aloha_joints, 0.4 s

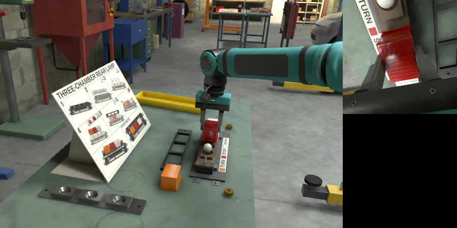R joints 66 -3 104 0 79 47, 288 -517 101, 0 0 -100, 92 -40 0, 45. Camera 604 386 546, -18 -90 -39, -98 18 3
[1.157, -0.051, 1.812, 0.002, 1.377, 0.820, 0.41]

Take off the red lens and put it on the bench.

[1.067, 0.000, 1.707, 0.002, 1.434, 0.910, 0.32]
